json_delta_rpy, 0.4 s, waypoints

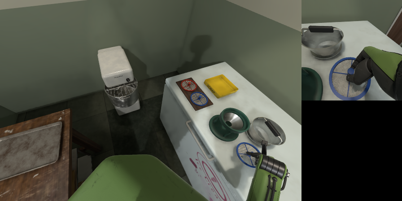R 525 -333 59, 34 28 -90, 37 -92 -14, 5, tips 16 33 124, 16 61 125, 7 45 63, -10 43 56. Base. Camera 107 43 735, 45 34 -83, 60 -80 0

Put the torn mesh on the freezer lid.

{"arm": {"position": {"x": -1.9, "y": -1.7, "z": -32.2}, "rotation": {"roll": 0.0, "pitch": -0.1, "yaw": 1.8}, "grip": 0.00, "thumb": {"thumb_x": 1.4, "thumb_y": 10.7, "thumb_z": -3.0}, "index": {"index_x": 1.6, "index_y": -11.0, "index_z": -3.2}, "middle": {"middle_x": -0.1, "middle_y": 0.2, "middle_z": 0.3}, "ring": {"ring_x": 0.0, "ring_y": 0.3, "ring_z": 0.5}}}
